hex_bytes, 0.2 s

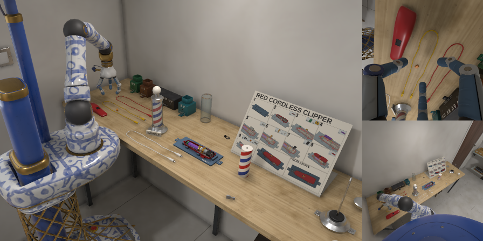R -387 768 1592, 0 100 0, 79 0 62, 70, tips 0 -43 145, 37 21 145, -37 22 145. Base. Camera 872, 1 52 86, 100 -1 0

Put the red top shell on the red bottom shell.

9365AF9918137F17B982F800800800800800800800800800800800800
